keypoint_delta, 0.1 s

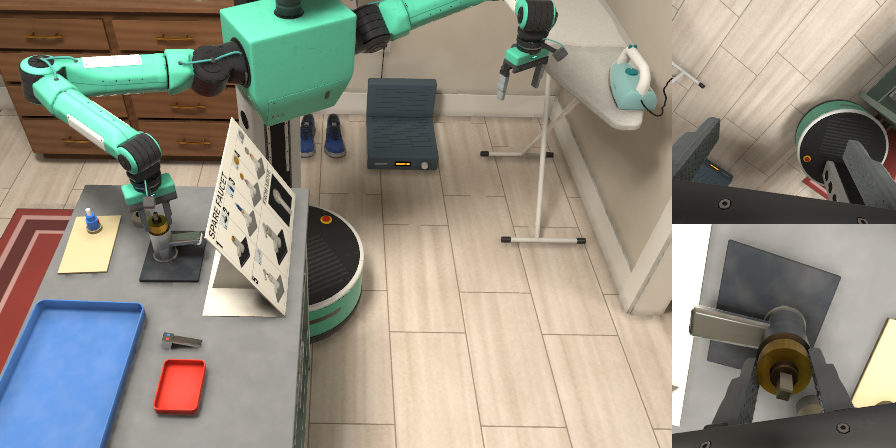R -416 1062 1074, 0 100 -1, -89 0 -46, 43. L 499 921 1451, 0 100 0, -87 0 -50, 110. Base. Camera 1187, 1 70 71, 100 -1 0

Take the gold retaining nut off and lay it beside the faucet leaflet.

R499496500491500502514501501 L500500500 B500500500
